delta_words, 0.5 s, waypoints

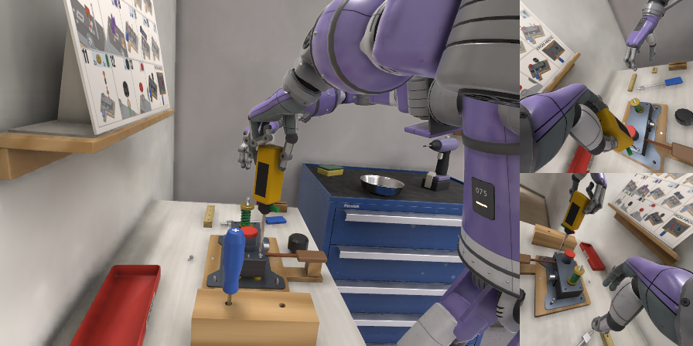R 4 209 853, -13 98 -17, -61 -21 -77, 60, tips 15 10 124, 24 84 126, 6 84 125, -10 40 66. L 33 133 586, 1 100 2, 76 0 -66, 35, tips 15 -21 124, 23 -72 125, 5 -72 125, -10 -43 56. Base. Camera 403, 2 26 96, 100 -9 0

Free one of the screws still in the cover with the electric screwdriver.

R right 0 close 1t500500500i500500500m500500500r500500499 L left 1 up 1 tipright 1 close 15t505458482i498524493m500522491r500500500
